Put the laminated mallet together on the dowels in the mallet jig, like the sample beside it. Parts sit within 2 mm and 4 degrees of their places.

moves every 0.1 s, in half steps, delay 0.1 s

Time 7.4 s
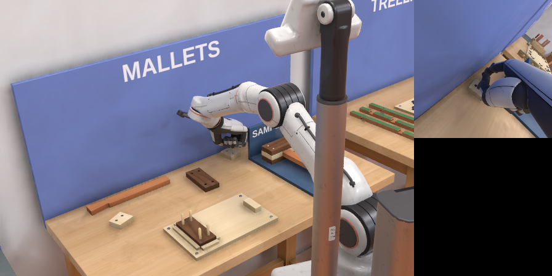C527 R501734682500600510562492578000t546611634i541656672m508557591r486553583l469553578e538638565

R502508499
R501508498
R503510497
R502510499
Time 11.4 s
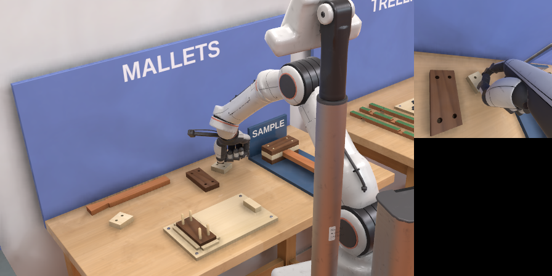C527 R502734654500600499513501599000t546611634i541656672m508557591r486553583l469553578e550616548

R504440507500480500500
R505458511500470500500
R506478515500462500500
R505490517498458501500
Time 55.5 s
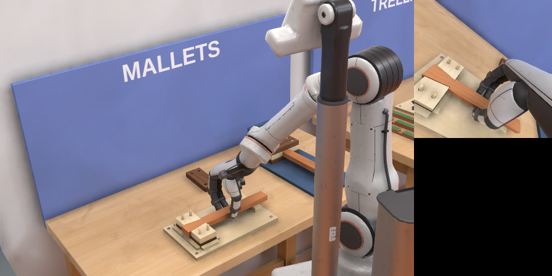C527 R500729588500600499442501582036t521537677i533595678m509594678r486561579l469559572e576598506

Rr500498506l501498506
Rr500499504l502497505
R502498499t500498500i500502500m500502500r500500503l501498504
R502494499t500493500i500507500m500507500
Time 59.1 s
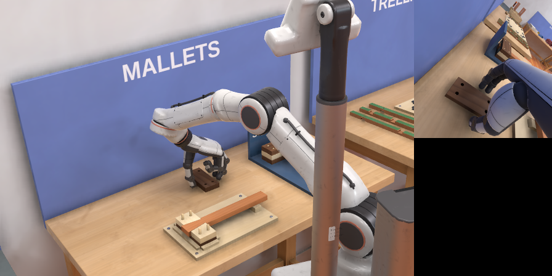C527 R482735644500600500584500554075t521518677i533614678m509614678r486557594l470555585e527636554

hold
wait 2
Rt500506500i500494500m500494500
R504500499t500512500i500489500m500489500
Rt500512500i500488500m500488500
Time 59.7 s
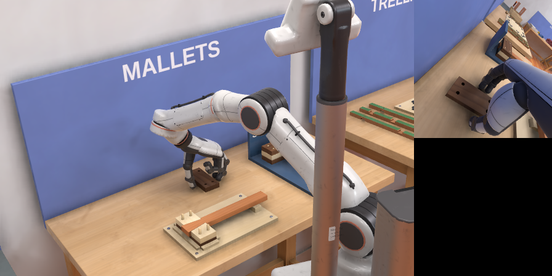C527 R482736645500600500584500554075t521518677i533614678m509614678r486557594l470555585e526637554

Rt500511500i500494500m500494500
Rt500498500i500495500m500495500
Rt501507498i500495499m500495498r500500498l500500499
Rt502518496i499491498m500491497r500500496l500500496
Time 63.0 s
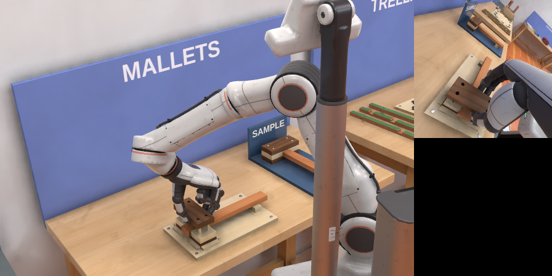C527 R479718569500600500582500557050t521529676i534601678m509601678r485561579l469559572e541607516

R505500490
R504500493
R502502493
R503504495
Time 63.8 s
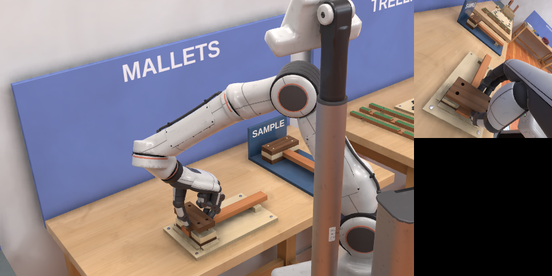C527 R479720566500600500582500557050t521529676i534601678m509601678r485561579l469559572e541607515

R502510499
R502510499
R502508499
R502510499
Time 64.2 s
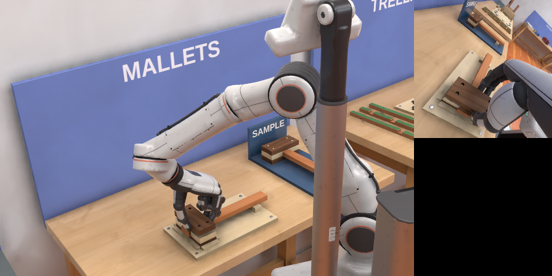C527 R479722567500600500582500557050t521529676i534601678m509601678r485561579l469559572e540608516

R502508499
hold
hold
Rt503521496i499490498m499490497
Rt501509499i500496500m500495499
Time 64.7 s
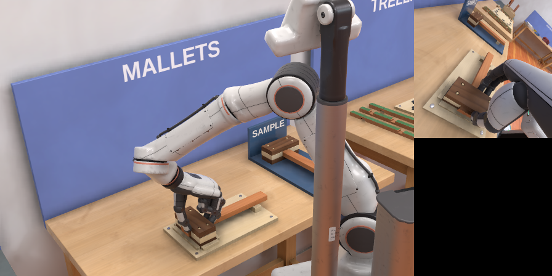C527 R479724567500600500582500557051t521529676i534601678m509601678r485561579l469559572e539608516

Rt500499500i500501500m501500500
Rm500501500
Rt500499500i500502500m500502500
Rt500498500i500502500m500502500
Rt500496500i500504500m500503500
R502496499t500492500i500509500m500510500r500497504l501498505
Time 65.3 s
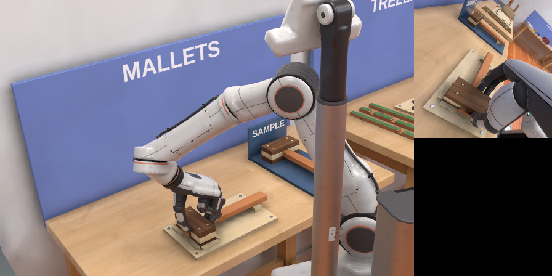C527 R479724567500600500582500557056t521527677i534604678m510604678r485561579l469559572e539608516

R502492499t500488500i500514500m499514500r501495506l500498504
R502484499t500487500i500514500m499515500r500499507l501497508
R504464499t500492500r500499505
R506442498l501500504
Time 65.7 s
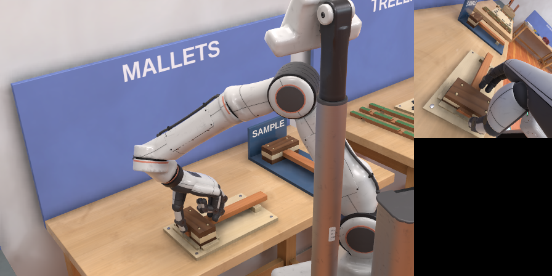C527 R479723567500600500582500557078t521516677i534616678m509616678r486557585l469557576e540608516

R513428496r500500503l501500503
R525420493r500500503
R538418489499500498500r500500503l500500502
R549420484r500500503l500500502
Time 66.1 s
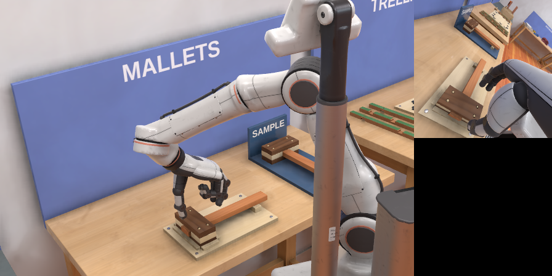C527 R482708566500600500582500557090t521511677i534622678m509622678r486557590l470556583e548604513

R549424484
R544434485
R529456492r500500501
R517478495
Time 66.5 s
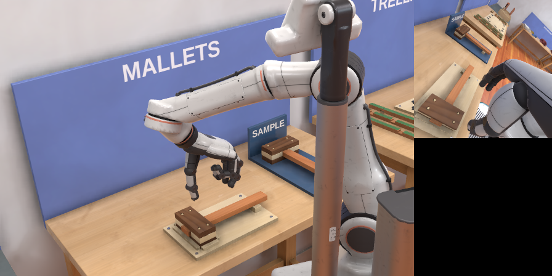C527 R492692562499600500582501557090t521511677i534622678m509622678r486557593l470556585e562600508

R508492498
hold
hold
hold
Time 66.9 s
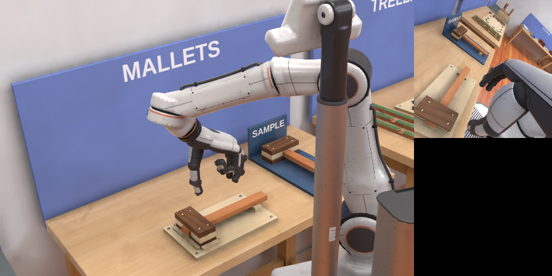C527 R494689562500600500582500557090t521511677i534622678m509622678r486557594l470556585e564599508

hold
hold
R502500501
hold
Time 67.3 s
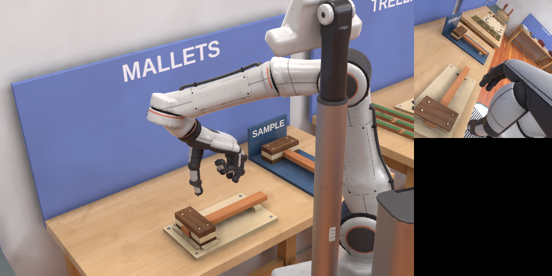C527 R494689562501600500582500557090t521511677i534622678m509622678r486557594l470556585e564599508

hold
hold
hold
hold
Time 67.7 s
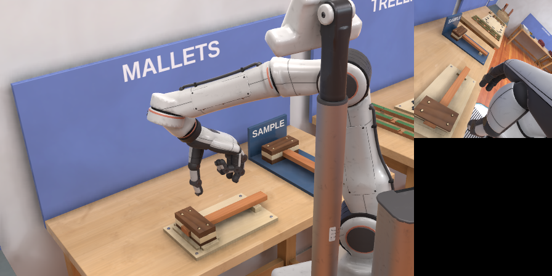C527 R494689562501600499582500557090t521511677i534622678m509622678r486557594l470556585e564599508

done
